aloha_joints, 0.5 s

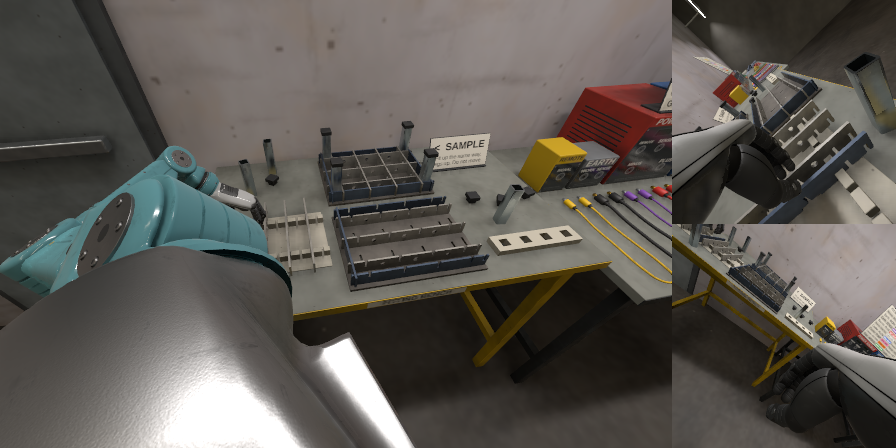R joints 106 72 -110 100 117 -51 -43, 462 -318 225, 0 1 -100, 50 87 1, 13, tips 15 33 124, 21 61 125, 5 60 125. L joints -50 39 66 81 103 -76 -77, 129 635 91, 6 -3 -100, -95 31 -7, 12, tips 15 -33 124, 21 -60 125, 4 -61 126. Torso joints 396. Base. Head 62 44. Camera 80 72 607, 34 63 -70, 88 -48 0
[-0.866, 0.680, 1.152, 1.419, 1.790, -1.322, -1.350, 0.13, 0.015, -0.033, 0.124, 0.021, -0.060, 0.125, 0.004, -0.061, 0.126, 1.855, 1.249, -1.927, 1.743, 2.048, -0.886, -0.754, 0.14, 0.015, 0.033, 0.124, 0.021, 0.061, 0.125, 0.005, 0.060, 0.125, 0.396, 0.000, 0.000, 0.000, 1.075, 0.769]

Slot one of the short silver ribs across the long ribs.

[-0.834, 0.707, 1.245, 1.077, 1.771, -1.479, -1.627, 0.13, 0.015, -0.033, 0.124, 0.021, -0.061, 0.126, 0.004, -0.061, 0.126, 1.853, 1.247, -1.928, 1.742, 2.048, -0.886, -0.755, 0.13, 0.015, 0.033, 0.125, 0.020, 0.061, 0.125, 0.005, 0.060, 0.125, 0.397, 0.000, 0.000, 0.000, 1.074, 0.769]
